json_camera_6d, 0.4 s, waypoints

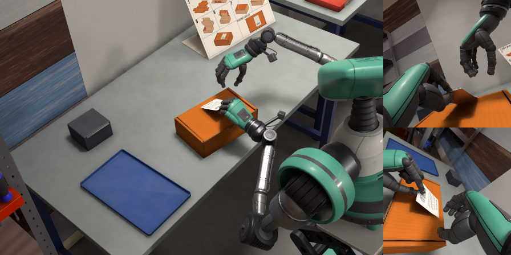R 140 -162 1854, -17 74 65, -94 7 -32, 36, tips 15 22 125, 21 72 125, 4 72 126, -12 73 121, -28 75 110. L 116 -81 1800, -53 -17 83, 48 75 46, 0, tips 15 -37 123, 18 -48 124, 7 -45 63, -10 -43 56, -22 -42 51. Base. Camera 2140, -6 -71 -70
{"right": {"position": [0.140, -0.162, 1.854], "rotation": [0.282, 0.666, -0.690, -0.945, 0.069, -0.320], "gripper": 0.036, "thumb": [0.015, 0.022, 0.125], "index": [0.021, 0.072, 0.125], "middle": [0.004, 0.072, 0.126], "ring": [-0.012, 0.073, 0.121], "little": [-0.028, 0.075, 0.110]}, "left": {"position": [0.116, -0.081, 1.800], "rotation": [0.703, -0.638, 0.315, 0.475, 0.751, 0.459], "gripper": 0.000, "thumb": [0.015, -0.037, 0.123], "index": [0.018, -0.048, 0.124], "middle": [0.007, -0.045, 0.063], "ring": [-0.010, -0.043, 0.056], "little": [-0.022, -0.042, 0.051]}, "base": [0.000, 0.000, 0.000]}

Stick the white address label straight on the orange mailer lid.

{"right": {"position": [0.140, -0.162, 1.855], "rotation": [0.286, 0.664, -0.691, -0.943, 0.068, -0.325], "gripper": 0.036, "thumb": [0.015, 0.022, 0.125], "index": [0.021, 0.073, 0.125], "middle": [0.004, 0.072, 0.126], "ring": [-0.013, 0.073, 0.121], "little": [-0.028, 0.076, 0.109]}, "left": {"position": [0.125, -0.061, 1.805], "rotation": [0.703, -0.638, 0.315, 0.476, 0.751, 0.458], "gripper": 0.000, "thumb": [0.018, -0.043, 0.121], "index": [0.019, -0.041, 0.121], "middle": [0.007, -0.045, 0.063], "ring": [-0.010, -0.043, 0.056], "little": [-0.021, -0.041, 0.051]}, "base": [0.001, 0.000, 0.000]}
